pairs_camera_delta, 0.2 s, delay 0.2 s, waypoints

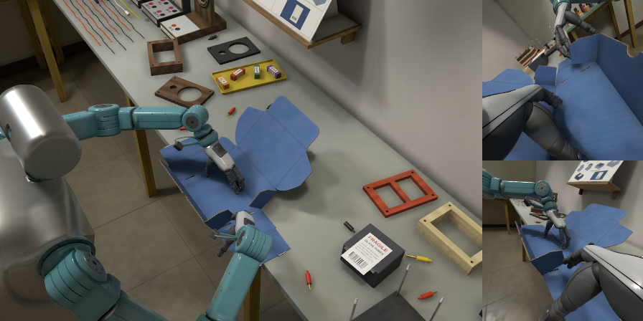R -34 204 1390, -44 47 77, 34 -70 62, 96, tips 15 -13 123, 21 106 124, 4 107 125. L -57 68 1583, 1 74 67, -81 -39 45, 96, tips 15 13 122, 21 -106 124, 4 -107 125. Base. Camera 1969, -1 -70 -71

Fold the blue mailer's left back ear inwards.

R: position x=+12 y=-27 z=-12 rotation rx=-2.3 ry=-1.8 rz=-7.0 thumb thumb_x=+0 thumb_y=+0 thumb_z=+0 index index_x=+0 index_y=+0 index_z=+0 middle middle_x=+0 middle_y=+0 middle_z=+0 | L: position x=-2 y=+10 z=+11 rotation rx=-0.4 ry=-0.3 rz=+0.8 grip=-7 thumb thumb_x=-3 thumb_y=-7 thumb_z=+1 middle middle_x=+2 middle_y=+4 middle_z=+2 | base forward=+0 left=+0 turn_left=+0.0
